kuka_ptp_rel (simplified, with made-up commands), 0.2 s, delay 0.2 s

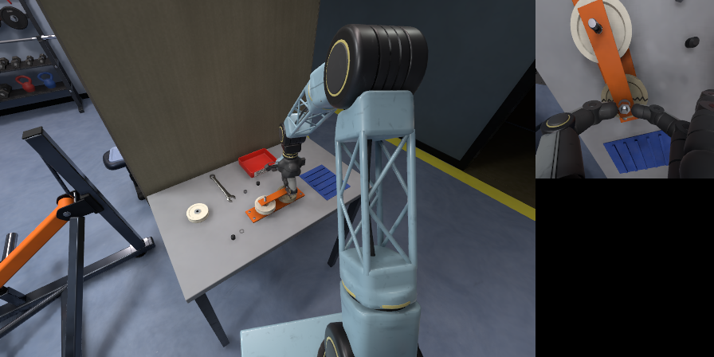R joints 5 33 6 106 -5 41 -1, 701 0 71, 0 0 -100, 100 9 0, 20, tips 0 -23 158, 30 122 159, 0 20 160, -30 124 157. Torso joints 482. Camera 22 191 789, 72 -11 -69, -15 -99 0

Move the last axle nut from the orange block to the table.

PTP_REL {A1 -2.43, A2 -0.06, A3 -3.04, A4 -0.19, A5 2.52, A6 0.30, A7 10.07}
GRIP(20.1)
SET_thumb({thumb_x 0.0, thumb_y 1.1, thumb_z 0.0})
